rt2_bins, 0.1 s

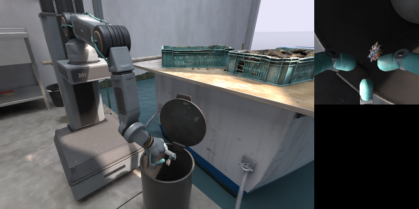R 569 149 355, 14 60 -79, -93 -20 -31, 31, tips 0 -24 132, 21 12 132, -21 12 132. Camera 994 -241 880, -72 56 -41, 62 78 -2

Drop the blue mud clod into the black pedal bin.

0 129 131 141 128 126 131 147 128 126 131 130 129 131 126 130 131
